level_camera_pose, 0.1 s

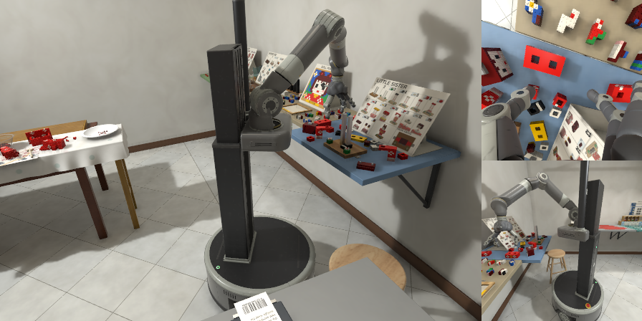R 499 559 1649, 1 100 2, 81 -2 58, 99, tips 0 -62 176, 30 124 157, 0 60 178, -30 125 157. Base. Camera 1427, -3 45 89, 100 7 0
R625640662501600502581498558099t500500500i500500500m500500500r500500500 B500500500

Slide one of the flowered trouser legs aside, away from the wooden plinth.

R636638659502600502568497573099t500501500r500499500
